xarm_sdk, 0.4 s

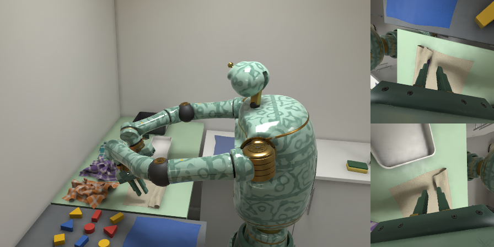R 534 -78 45, -48 0 -88, -88 -1 48, 22. L 532 95 49, -48 0 -88, 88 1 -48, 22. Base. Camera 208 1188 857, 13 -91 -40, -99 -15 3
right.set_servo_cartesian([533.7, -77.6, 45.4, 151.1, 0.0, -89.4])
right.set_gripper_position(171)
left.set_servo_cartesian([531.7, 94.6, 48.5, -151.6, -0.3, 90.2])
left.set_gripper_position(173)
base.move(0.0, 0.0, 0.0)

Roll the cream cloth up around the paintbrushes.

right.set_servo_cartesian([550.2, -79.4, 61.0, 156.2, 1.9, -80.5])
right.set_gripper_position(194)
left.set_servo_cartesian([548.1, 97.3, 63.3, -156.7, 1.9, 81.4])
left.set_gripper_position(197)
base.move(-0.1, 0.0, 0.0)
